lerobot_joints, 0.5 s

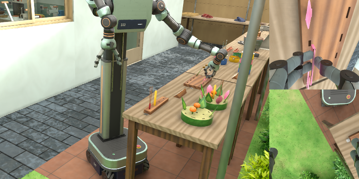R joints -32 147 125 -59 33 126, 401 -326 323, 0 0 -100, 0 100 0, 126, tips 0 -75 146, 12 74 147, -12 74 147. L joints 16 45 51 28 -102 -4, 308 632 96, -48 5 -87, -81 -40 43, 0, tips 0 7 146, 12 -8 147, -12 -9 147. Torso joints 832. Base. Camera 1716 -1019 763, -77 52 -37, 54 84 6
{"right_j1.pos": -31.8, "right_j2.pos": 146.7, "right_j3.pos": 125.4, "right_j4.pos": -59.3, "right_j5.pos": 32.7, "right_j6.pos": 125.8, "right_grip.pos": 100, "right_thumb_x.pos": 0.0, "right_thumb_y.pos": -74.9, "right_thumb_z.pos": 145.6, "right_index_x.pos": 11.5, "right_index_y.pos": 73.6, "right_index_z.pos": 146.7, "right_middle_x.pos": -11.5, "right_middle_y.pos": 73.6, "right_middle_z.pos": 146.7, "left_j1.pos": 15.6, "left_j2.pos": 44.8, "left_j3.pos": 51.1, "left_j4.pos": 28.4, "left_j5.pos": -101.9, "left_j6.pos": -3.8, "left_grip.pos": 0, "left_thumb_x.pos": 0.0, "left_thumb_y.pos": 7.2, "left_thumb_z.pos": 145.7, "left_index_x.pos": 11.5, "left_index_y.pos": -8.5, "left_index_z.pos": 146.9, "left_middle_x.pos": -11.5, "left_middle_y.pos": -9.1, "left_middle_z.pos": 146.5, "t1.pos": 832.0, "forward.pos": 0.0, "left.pos": 0.0, "turn_left.pos": 0.0}

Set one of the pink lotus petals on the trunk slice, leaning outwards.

{"right_j1.pos": -31.8, "right_j2.pos": 146.7, "right_j3.pos": 125.3, "right_j4.pos": -59.3, "right_j5.pos": 32.7, "right_j6.pos": 125.7, "right_grip.pos": 100, "right_thumb_x.pos": 0.0, "right_thumb_y.pos": -74.9, "right_thumb_z.pos": 145.6, "right_index_x.pos": 11.5, "right_index_y.pos": 73.6, "right_index_z.pos": 146.8, "right_middle_x.pos": -11.5, "right_middle_y.pos": 73.6, "right_middle_z.pos": 146.8, "left_j1.pos": -5.0, "left_j2.pos": 60.3, "left_j3.pos": 89.6, "left_j4.pos": 51.5, "left_j5.pos": -99.8, "left_j6.pos": 34.9, "left_grip.pos": 0, "left_thumb_x.pos": 0.0, "left_thumb_y.pos": 1.0, "left_thumb_z.pos": 143.1, "left_index_x.pos": 11.5, "left_index_y.pos": -3.6, "left_index_z.pos": 144.9, "left_middle_x.pos": -11.5, "left_middle_y.pos": -4.8, "left_middle_z.pos": 144.4, "t1.pos": 832.0, "forward.pos": -0.1, "left.pos": 0.2, "turn_left.pos": 0.0}
